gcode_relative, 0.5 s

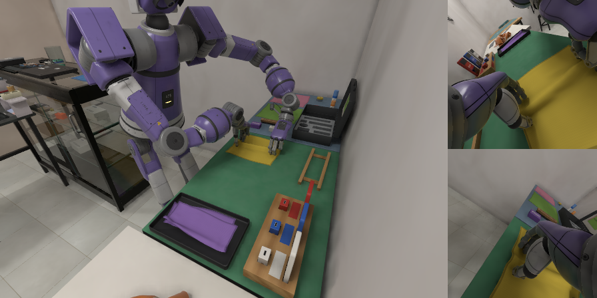R 189 268 815, 0 1 -100, -22 97 1, 39, tips 14 15 125, 23 73 125, 7 65 126, -10 40 66. L 360 309 815, 0 0 -100, -22 97 -1, 38, tips 15 -16 125, 24 -72 125, 6 -67 125, -10 -40 66. Base. Camera 737 -425 1351, -57 61 -55, 73 68 -2

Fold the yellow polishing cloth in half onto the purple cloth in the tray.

T1 G91 G1 X-0.7 Y-0.1 Z-0.3 A0.0 B0.0 C0.0 S3.7
T1 M100 (thumb) 1.7 23.4 -5.3
T1 M100 (index) -1.0 -9.8 -2.0
T1 M100 (middle) -1.0 -5.4 -4.7
T1 M100 (ring) 0.0 0.0 -3.1
T2 G91 G1 X0.0 Y0.0 Z0.0 A0.0 B0.0 C0.0 S2.4
T2 M100 (thumb) 2.0 -18.3 -5.3
T2 M100 (index) -1.8 12.3 -2.6
T2 M100 (middle) -1.0 11.8 -3.7
T2 M100 (ring) 0.0 0.0 -4.8
